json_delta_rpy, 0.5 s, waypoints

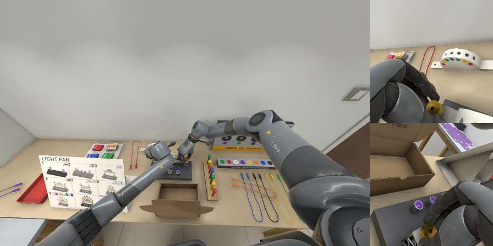R 543 -91 111, -1 0 -100, -39 92 1, 19, tips 17 29 123, 25 64 125, 6 64 124, -14 43 56. L 581 96 111, -1 1 -100, -76 -65 0, 18, tips 17 -28 123, 25 -63 125, 6 -63 124, -14 -43 56. Base. Camera 133 -15 782, 73 -13 -67, -17 -99 0

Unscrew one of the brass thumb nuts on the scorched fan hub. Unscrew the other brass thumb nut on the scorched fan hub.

{"right": {"position": {"x": 0.2, "y": 1.7, "z": 2.8}, "rotation": {"roll": -0.2, "pitch": -0.3, "yaw": -44.0}, "grip": 0.36, "thumb": {"thumb_x": -0.1, "thumb_y": -8.3, "thumb_z": 0.1}, "index": {"index_x": 1.2, "index_y": 9.4, "index_z": 0.1}, "middle": {"middle_x": 0.0, "middle_y": 10.6, "middle_z": 0.0}, "ring": {"ring_x": 0.0, "ring_y": -1.0, "ring_z": 3.5}}, "left": {"position": {"x": 0.6, "y": -0.9, "z": 2.6}, "rotation": {"roll": -0.4, "pitch": 0.0, "yaw": -43.9}, "grip": 0.36, "thumb": {"thumb_x": 0.1, "thumb_y": 9.0, "thumb_z": 0.2}, "index": {"index_x": 1.2, "index_y": -9.1, "index_z": 0.1}, "middle": {"middle_x": 0.0, "middle_y": -9.6, "middle_z": 0.1}, "ring": {"ring_x": 0.1, "ring_y": 1.6, "ring_z": 3.5}}}
